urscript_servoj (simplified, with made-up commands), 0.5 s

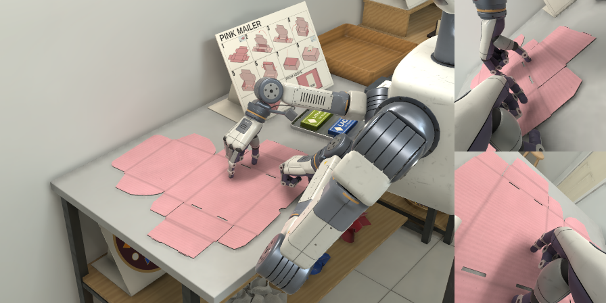R joints 39 20 -43 86 64 -74 -41, 543 -32 16, 2 1 -100, 18 98 1, 52, tips 13 0 124, 14 91 125, 6 44 73, -10 41 65, -21 39 59. L joints 25 15 -76 122 -15 -98 69, 375 -34 13, 16 -1 -99, -98 8 -16, 29, tips 16 -17 107, 16 -77 108, 6 -44 75, -10 -40 66, -21 -39 60. Torso joints 670. Base. Camera -240 1121 967, 49 -68 -54, -81 -59 0
right: servoj([0.6871, 0.3452, -0.7474, 1.4936, 1.1130, -1.2948, -0.7231])
right: rq_move(118)
right: set_thumb([0.013, 0.000, 0.124])
right: set_index([0.014, 0.091, 0.125])
right: set_middle([0.006, 0.044, 0.073])
right: set_ring([-0.010, 0.041, 0.065])
right: set_little([-0.021, 0.039, 0.059])
left: servoj([0.4401, 0.2681, -1.3240, 2.1268, -0.2692, -1.7140, 1.2089])
left: rq_move(178)
left: set_thumb([0.016, -0.017, 0.107])
left: set_index([0.016, -0.077, 0.108])
left: set_middle([0.006, -0.044, 0.075])
left: set_ring([-0.010, -0.040, 0.066])
left: set_little([-0.021, -0.039, 0.060])
set_torso([0.670])
set_base([0.000, 0.000, 0.0000])

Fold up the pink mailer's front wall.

right: servoj([0.6667, 0.3377, -0.7569, 1.4410, 1.1107, -1.2701, -0.7596])
right: set_thumb([0.015, 0.001, 0.125])
right: set_index([0.015, 0.093, 0.126])
right: set_middle([0.006, 0.044, 0.072])
right: set_ring([-0.010, 0.041, 0.064])
left: servoj([0.4626, 0.2804, -1.3077, 2.0570, -0.2307, -1.6380, 1.2202])
left: set_little([-0.021, -0.039, 0.059])
set_torso([0.669])
